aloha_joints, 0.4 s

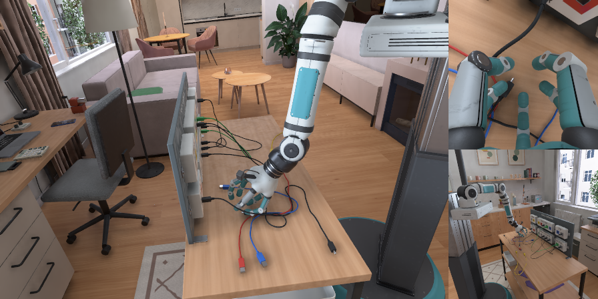R joints -64 82 84 62 -30 88, 422 493 845, 58 20 -79, 8 -98 -19, 51, tips 0 -34 147, 32 -11 147, 20 27 146, -20 27 147, -32 -10 146. Torso joints 943. Base. Camera 108 1088 1410, 45 -75 -48, -88 -47 -9
[-1.117, 1.427, 1.470, 1.082, -0.518, 1.531, 0.33, 0.000, -0.034, 0.147, 0.032, -0.011, 0.147, 0.020, 0.027, 0.146, -0.020, 0.027, 0.147, -0.032, -0.010, 0.146, 0.943, 0.000, 0.000, 0.000]

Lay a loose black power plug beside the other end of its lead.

[-1.146, 1.470, 1.404, 1.232, -0.530, 1.467, 0.15, 0.000, -0.022, 0.143, 0.018, -0.006, 0.142, 0.011, 0.016, 0.141, -0.011, 0.015, 0.142, -0.019, -0.006, 0.141, 0.943, 0.000, 0.000, 0.000]
